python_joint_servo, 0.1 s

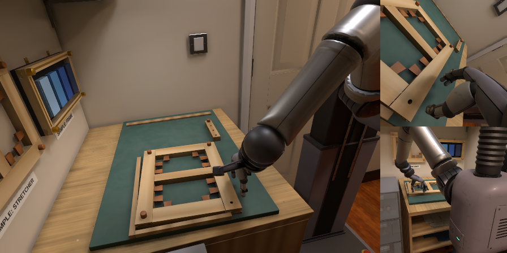R joints 155 29 -66 102 -23 -61 132, 126 -538 58, 1 0 -100, -99 13 -1, 55, tips 13 6 104, 20 73 105, 5 73 105, -8 34 55. Torso joints 714. Base. Camera 514 -708 449, -88 13 -46, 18 98 -8
arm.servo_j([2.698, 0.510, -1.143, 1.778, -0.397, -1.071, 2.299])
arm.gripper.move(0.055)
arm.move_thumb(0.013, 0.006, 0.104)
arm.move_index(0.020, 0.073, 0.105)
arm.move_middle(0.005, 0.073, 0.105)
arm.move_ring(-0.008, 0.034, 0.055)
torso.move(0.714)
base.move(0.000, 0.000, 0.000)

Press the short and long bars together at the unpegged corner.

arm.servo_j([2.690, 0.524, -1.143, 1.776, -0.385, -1.069, 2.310])
arm.gripper.move(0.054)
arm.move_index(0.020, 0.072, 0.105)
arm.move_ring(-0.008, 0.034, 0.056)
